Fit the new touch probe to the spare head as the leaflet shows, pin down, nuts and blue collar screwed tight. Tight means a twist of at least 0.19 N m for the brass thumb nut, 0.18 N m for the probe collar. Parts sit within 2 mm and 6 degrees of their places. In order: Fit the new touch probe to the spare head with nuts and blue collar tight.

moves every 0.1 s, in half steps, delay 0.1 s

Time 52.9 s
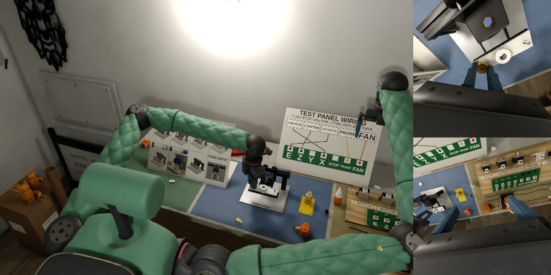C536 R643681482500600500592500460110e618681371 L536748496500600500516500401023e417682537

L497502499500608500500
L499502498500608500500e511540507
L499502498500608500500
L499502498500608500500e513540506
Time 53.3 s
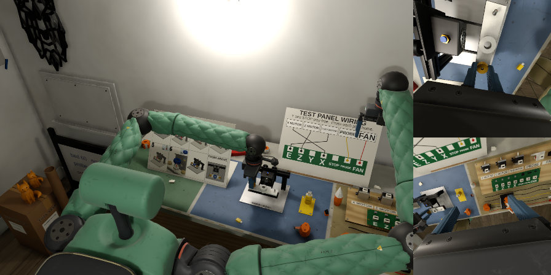C536 R643681482500600500592500460110e618681371 L536748496500600500441500419023e417688538

L499502498500610500500
L499502496498610501500e512538504
L499502496498610501500
L499502496500610500500e513534501
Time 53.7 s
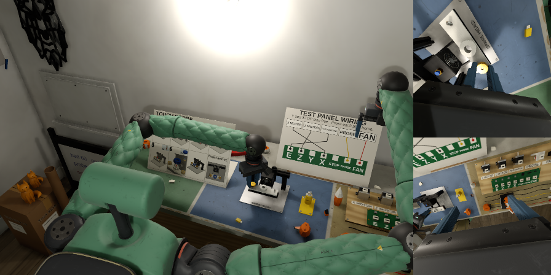C536 R643681482500600500592500460110e618681371 L537748497500600500403500477023e417693539

L499502496500608500500
L499502496500610500500e513528499
L499502496500610500500
L499502496500608500500
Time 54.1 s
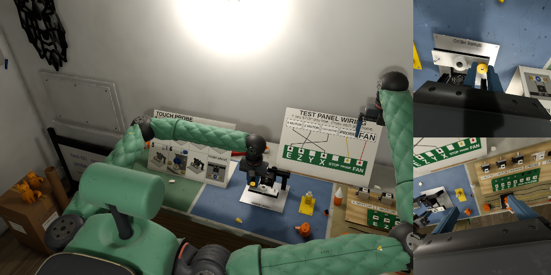C536 R643681482500600500592500460110e618681371 L537748497500600500421500561023e418698540

L497502497500610500500e513526499
L496502495500610500500
L496504495500602500510
L497504497501566502500
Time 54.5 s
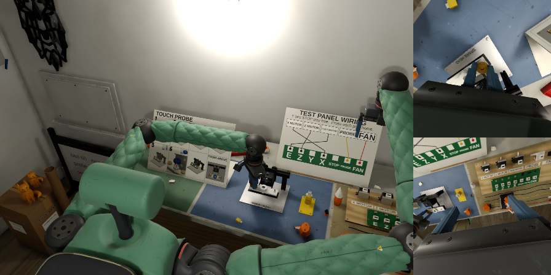C536 R643681482500600500592500460110e618681371 L537748496500600500479500598023e418701540

L497504497501520502500
L497498497500462500500e507498497
L497496497499414498500
L497496499500394500500e505484496
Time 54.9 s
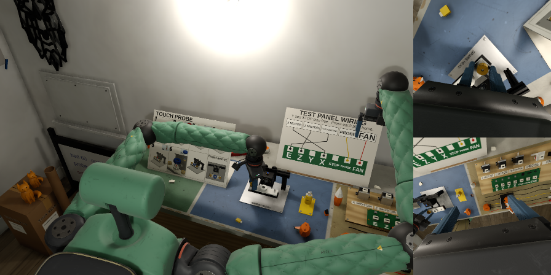C536 R643681482500600500592500460110e618681371 L537748496500600500467500594033e419702540

L497496499500392500500
L497494499500388500500
L497496499500388500500e507488495
L497496499500388500500
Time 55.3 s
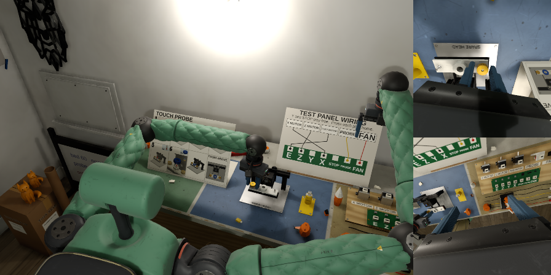C536 R643681482500600500592500460110e618681371 L537748496500600500408500540033e418698540

L497496499500390500500e507484495
L495498498500390500500
L496496500500388500500e506480493
L497496499500388500500
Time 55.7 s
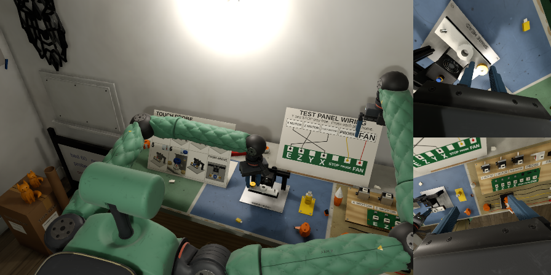C536 R643681482500600500592500460110e618681371 L537748496500600500409500460033e417692539

L497496499500390500500e510480492
L497496499500388500500
L497496499500388500500e509476490
L497498499500390500500
